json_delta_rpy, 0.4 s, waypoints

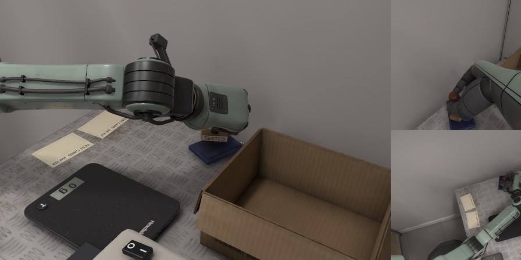R 584 459 940, -41 57 -71, 81 58 0, 12, tips 21 34 149, 21 78 150, 8 53 83, -13 49 73. Camera 913 -157 1352, -44 72 -54, 84 54 2

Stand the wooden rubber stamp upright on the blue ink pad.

{"arm": {"position": {"x": 4.5, "y": 0.4, "z": -6.0}, "rotation": {"roll": 0.1, "pitch": -0.2, "yaw": -0.4}, "grip": 0.00, "thumb": {"thumb_x": 0.6, "thumb_y": 4.2, "thumb_z": -0.9}, "index": {"index_x": 0.6, "index_y": -4.7, "index_z": -1.0}, "middle": {"middle_x": -0.1, "middle_y": 0.0, "middle_z": -0.1}, "ring": {"ring_x": 0.0, "ring_y": 0.0, "ring_z": 0.8}}}
